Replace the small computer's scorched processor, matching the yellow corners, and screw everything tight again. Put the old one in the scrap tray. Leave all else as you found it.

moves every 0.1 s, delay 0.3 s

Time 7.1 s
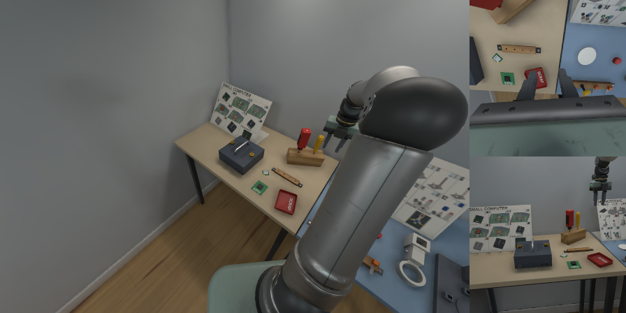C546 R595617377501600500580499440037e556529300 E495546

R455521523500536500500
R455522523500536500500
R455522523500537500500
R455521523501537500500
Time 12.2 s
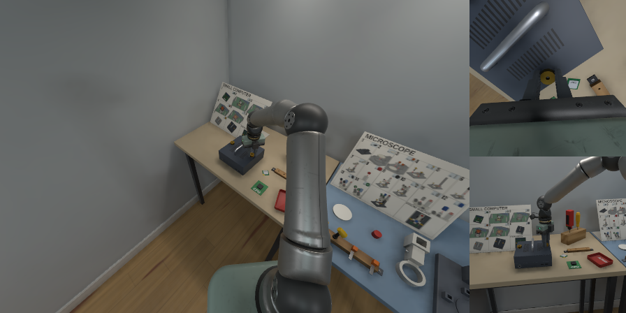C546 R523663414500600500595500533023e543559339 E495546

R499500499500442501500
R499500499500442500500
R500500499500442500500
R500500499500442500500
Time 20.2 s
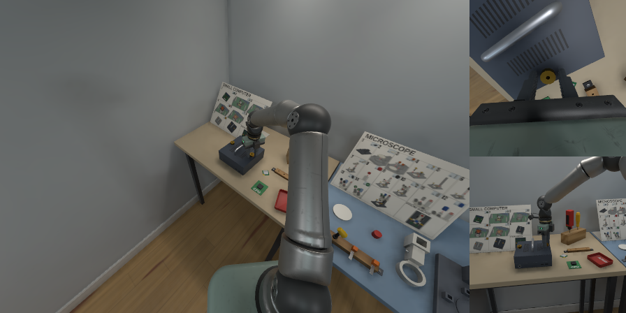C546 R523663414500600500597500526035e545559339 E495546

R500499500499558500500
R500500500499558500500
R500501500500558500500
R500500500500558500500
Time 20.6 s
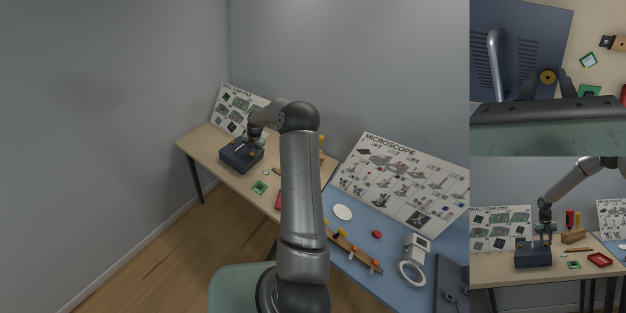C546 R523663414500600500581501441035e537557338 E495546

R500500500500558500500e484499499
R500500500500558499500
R500500500500558500500
R499500500500556500500
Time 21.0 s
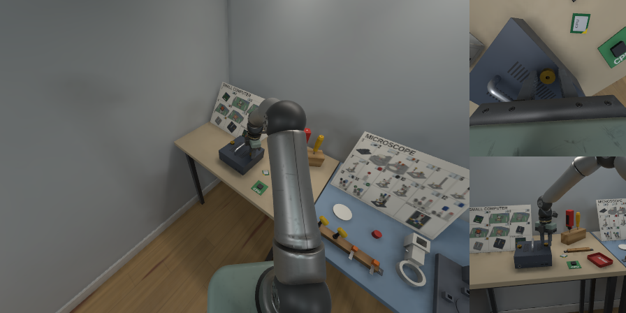C546 R523663414499600500504500400035e529556337 E495546

R500500500500548500500
R500500500500535500482
R501500500500506500500
R500500500500477500500
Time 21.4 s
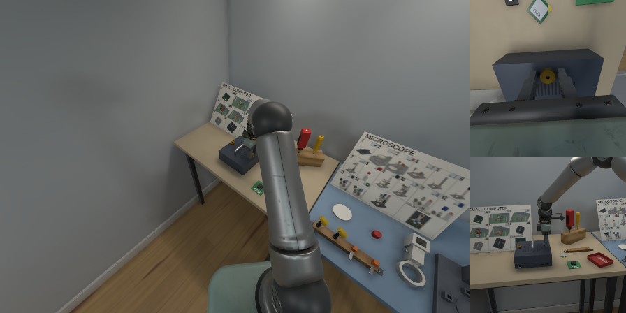C546 R523663414500600500427500432035e521557337 E495546

R500500500500457500500
R500500500500446500500e520498501
R500500500500442500490
R500500500500442500500
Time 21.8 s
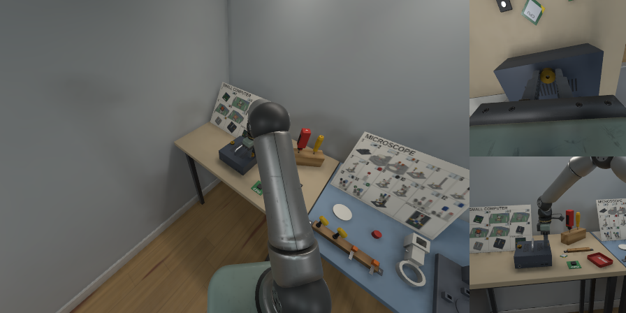C546 R523663414500600500431500428025e519557337 E495546

R500500500500442500500
R500500500500442500500
R500500500500442500500
R500500500500442500500e522503502
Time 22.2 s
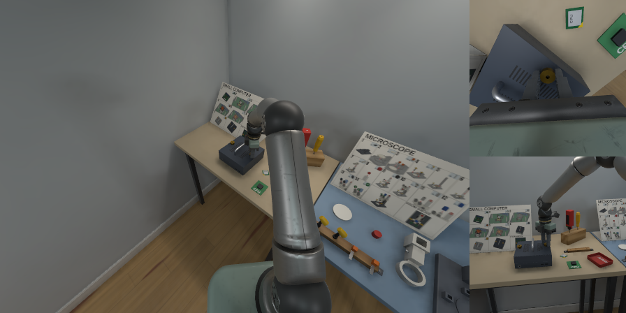C546 R523663414500600500511500401025e528556337 E495546

R500500500500442501500
R500500500500442501500
R500500500500442500500
R500501500500442500500
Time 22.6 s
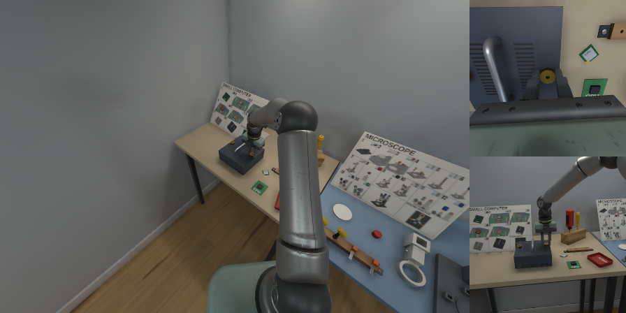C546 R523663414500600500585500447025e536557338 E495546

R500501500500442501500
R499501500500441501500
R499501500500441501500
R499501500500442501500
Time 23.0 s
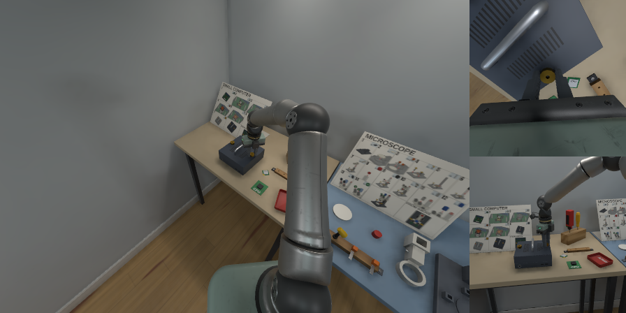C546 R523663414500600500595500532025e544558339 E495546

R499501500500442501500e519510503
R499501500500442500500
R499501500500442500500
R499501499500442501500
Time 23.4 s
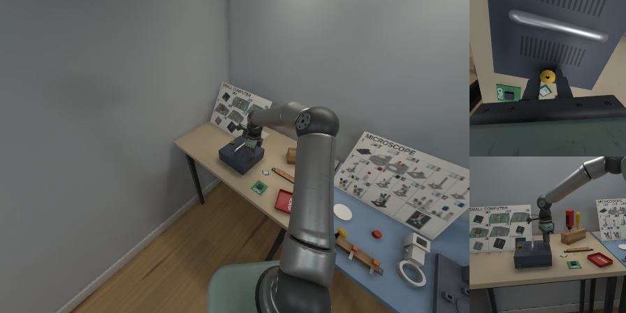C546 R523662414500600500534500594025e551561339 E495546

R499501499500442501500
R499501499500443500500e516513502
R499501499500451500500
R499501499499465501510
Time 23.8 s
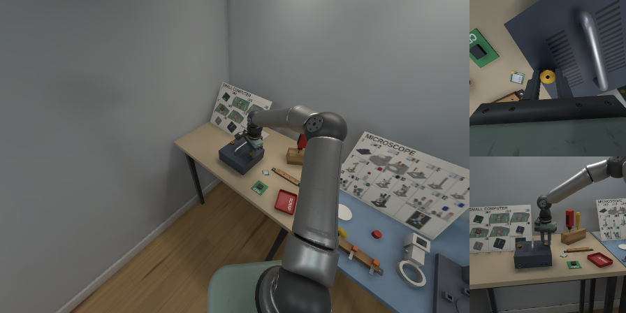C546 R523663414500600500448500586025e558565340 E495546

R499501499499494500500
R500501499500523500500
R500500500500543500500
R500500500500554500500
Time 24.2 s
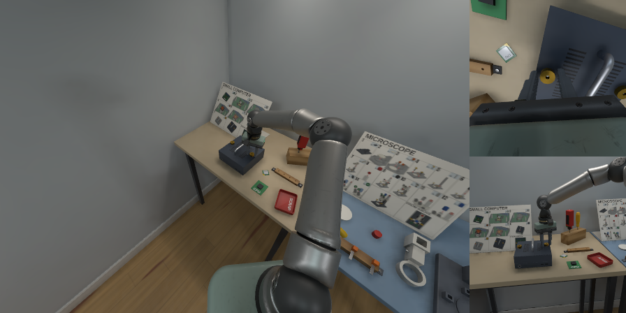C546 R523662414500600500408500540035e564570341 E495546

R500499500500558500500e488490498
R500500500500559500500
R500500500500558500500
R499500500500558500500
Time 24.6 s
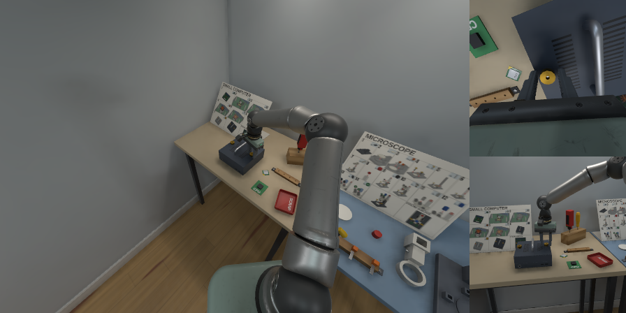C546 R523663414500600500454500589035e559566340 E495546

R500499500500558500500
R501500500499558500500
R500500500499558500500e486494499
R500500500500558500500
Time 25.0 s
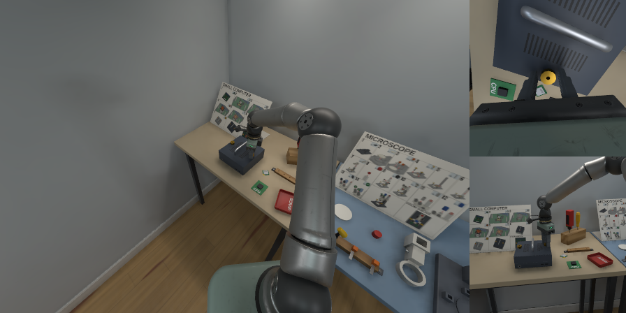C546 R523663414500600500541500591035e553562339 E495546

R500500500500558500500
R499500500500558500500
R500500500499558500500
R500500500499558500500
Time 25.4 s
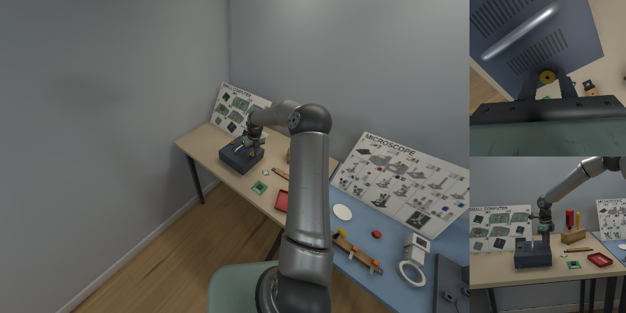C546 R523663414500600500597500525035e545559339 E495546

R500500500500558500500e484497498
R500500500500558499500
R501500500500558500500
R499500501500558500500
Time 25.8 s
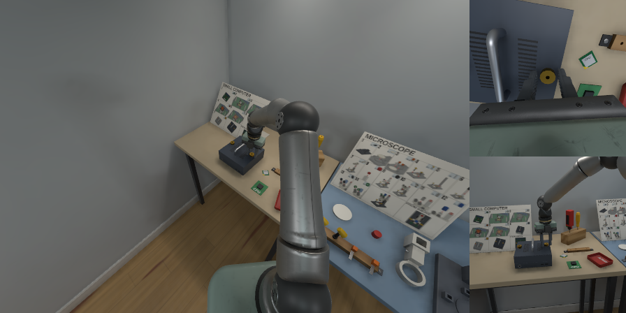C546 R523663414499600500580500441035e537557338 E495546

R500500500500558500500
R500500500500558500500
R500500500500558500500e485501499
R500500500500556500500
